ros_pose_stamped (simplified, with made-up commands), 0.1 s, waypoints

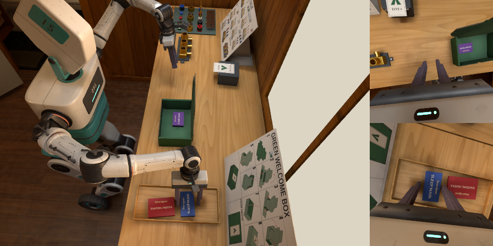R 598 -371 27, 4 -28 -96, -99 -15 1, 71. L 461 261 183, 18 -7 -98, 7 -99 9, 30. Base. Camera 595 -702 1029, -4 58 -81, 99 11 2
right_pose: {position: {x: 0.5976, y: -0.3709, z: 0.0268}, orientation: {x: 0.750, y: -0.646, z: 0.104, w: 0.094}}
right_gripper: {position: 0.0710}
left_pose: {position: {x: 0.4612, y: 0.2608, z: 0.1826}, orientation: {x: 0.995, y: 0.038, z: 0.089, w: 0.040}}
left_gripper: {position: 0.0299}
base: {forward: 0.0000, left: 0.0000, turn_left: 0.000}

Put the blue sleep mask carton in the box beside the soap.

right_pose: {position: {x: 0.5972, y: -0.3709, z: 0.0236}, orientation: {x: 0.755, y: -0.641, z: 0.105, w: 0.092}}
left_pose: {position: {x: 0.4608, y: 0.2609, z: 0.1831}, orientation: {x: 0.995, y: 0.038, z: 0.089, w: 0.040}}
base: {forward: -0.0003, left: 0.0000, turn_left: 0.000}
